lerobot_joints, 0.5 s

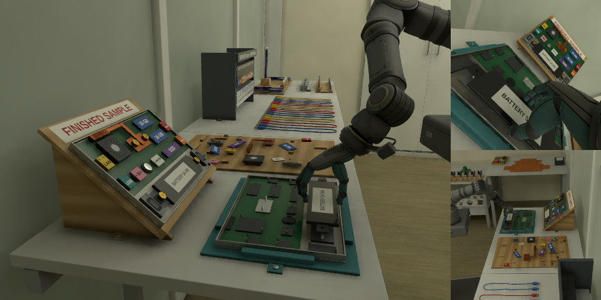R joints -159 -66 -120 114 62 -63 -65, 474 188 809, 0 0 -100, 98 -17 0, 51, tips 13 8 104, 17 71 105, 3 72 105. Torso joints 557. Base. Camera 622 885 1124, 6 -95 -30, -100 -6 -1
{"j1.pos": -159.4, "j2.pos": -65.7, "j3.pos": -119.8, "j4.pos": 113.7, "j5.pos": 61.6, "j6.pos": -63.4, "j7.pos": -65.2, "grip.pos": 63, "thumb_x.pos": 12.7, "thumb_y.pos": 7.6, "thumb_z.pos": 104.3, "index_x.pos": 17.4, "index_y.pos": 70.9, "index_z.pos": 105.1, "middle_x.pos": 3.4, "middle_y.pos": 71.6, "middle_z.pos": 105.1, "t1.pos": 556.9, "forward.pos": 0.0, "left.pos": 0.0, "turn_left.pos": 0.0}

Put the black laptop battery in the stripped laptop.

{"j1.pos": -159.3, "j2.pos": -66.9, "j3.pos": -120.8, "j4.pos": 113.8, "j5.pos": 59.6, "j6.pos": -62.6, "j7.pos": -63.7, "grip.pos": 45, "thumb_x.pos": 13.8, "thumb_y.pos": 25.5, "thumb_z.pos": 102.3, "index_x.pos": 17.0, "index_y.pos": 59.1, "index_z.pos": 104.2, "middle_x.pos": 3.5, "middle_y.pos": 65.8, "middle_z.pos": 104.2, "t1.pos": 557.0, "forward.pos": 0.1, "left.pos": 0.1, "turn_left.pos": 0.0}
